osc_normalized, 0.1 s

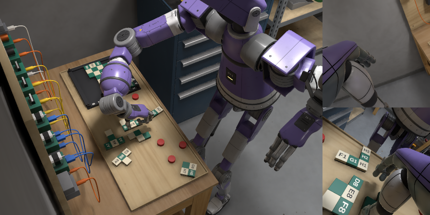R 386 -157 57, 0 0 -100, -98 20 0, 62, tips 15 8 125, 24 86 126, 6 86 125, -10 40 66. L 302 385 433, 0 0 -100, -100 0 0, 96, tips 15 12 123, 21 -106 124, 4 -106 125, -13 -107 122. Base. Camera 914 570 1260, -42 -47 -77, -76 65 2

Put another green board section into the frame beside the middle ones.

[0.007, 0.063, -0.009, 0.000, 0.000, 0.000, -0.30, 0.000, 0.000, 0.000, 0.000, 0.000, 0.000, 0.000, 0.000, 0.000, 0.000, 0.000, 0.000, 0.000, 0.000, 0.000, 0.000, 0.000, 0.000, -1.00, 0.000, 0.000, 0.000, 0.000, 0.000, 0.000, 0.000, 0.000, 0.000, 0.000, 0.000, 0.000, 0.000, 0.000, 0.000]
